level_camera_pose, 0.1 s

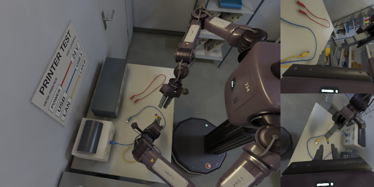R 121 836 370, -39 73 -56, -80 -57 -18, 26. L 94 886 309, 41 48 78, 56 -80 21, 14. Base. Camera 1027, 0 88 47, 100 0 0
R530709342461573444420443482026 L523722327541548578556420521014 B500500500

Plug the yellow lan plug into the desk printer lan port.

R530708345459571443416446494023 L520723326530556577558425532000
